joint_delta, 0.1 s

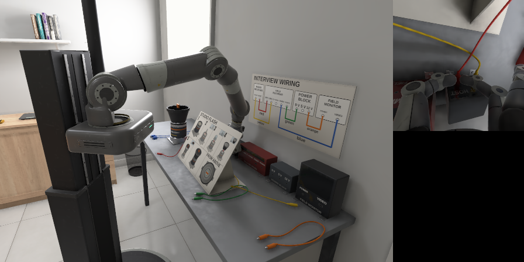R joints -27 72 33 71 -38 48 -81, 482 539 40, -14 22 -97, -57 78 26, 6, tips 0 -17 158, 30 121 160, 0 13 161, -30 126 155. Torso joints 873. Base. Camera 463 -691 579, -14 93 -33, 99 15 1

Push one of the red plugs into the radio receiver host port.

R500499500500500502498509t500494500i500500501m500506499r500500500 B500500500
